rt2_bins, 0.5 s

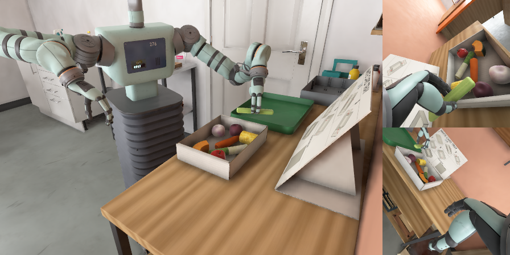R 424 -301 1039, 0 0 -100, 87 50 0, 65, tips 13 0 105, 18 77 106, 4 78 105. L 544 204 973, -3 -2 -100, -79 62 1, 19, tips 12 -22 104, 17 -53 105, 3 -54 105. Base. Camera 1101 -407 1315, -76 47 -45, 54 84 -4

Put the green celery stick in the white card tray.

0 128 127 128 128 128 128 47 128 128 128 128 128 128 128 128 128 142 36 117 124 128 55 242 128 128 128 128 128 128 128 128 128 128 128 128
